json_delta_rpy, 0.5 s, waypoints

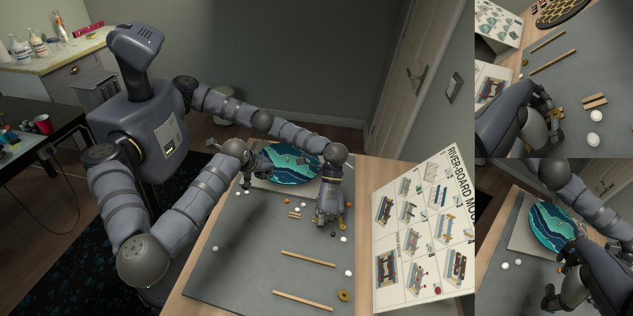R 435 -33 130, -1 1 -100, 33 94 0, 28, tips 16 17 107, 16 77 108, 6 44 74, -10 40 66, -21 39 60. L 646 -39 17, -10 -2 -100, -18 98 0, 7, tips 18 -30 107, 18 -62 109, 6 -44 64, -10 -41 58, -21 -40 52. Base. Camera 609 -623 742, -28 72 -64, 95 32 -5

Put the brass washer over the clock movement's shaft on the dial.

{"right": {"position": {"x": 0.1, "y": -0.1, "z": -0.1}, "thumb": {"thumb_x": -0.3, "thumb_y": 0.2, "thumb_z": -0.1}, "index": {"index_x": -0.2, "index_y": -0.1, "index_z": 0.0}, "middle": {"middle_x": 0.0, "middle_y": 0.0, "middle_z": 0.1}, "ring": {"ring_x": -0.1, "ring_y": 0.0, "ring_z": -0.6}, "little": {"little_x": 0.3, "little_y": 0.0, "little_z": 0.1}}, "left": {"position": {"x": -7.6, "y": 11.7, "z": 42.0}, "rotation": {"roll": 0.0, "pitch": 0.0, "yaw": 0.9}, "grip": 0.00, "thumb": {"thumb_x": 0.0, "thumb_y": -4.0, "thumb_z": -2.0}, "index": {"index_x": 1.2, "index_y": 7.4, "index_z": -3.5}, "middle": {"middle_x": 0.0, "middle_y": -1.0, "middle_z": -1.6}, "ring": {"ring_x": -0.6, "ring_y": -1.5, "ring_z": -1.6}, "little": {"little_x": 0.0, "little_y": -1.0, "little_z": -1.0}}, "base": {"forward": 0.1, "left": 0.0, "turn_left": 0.0}}
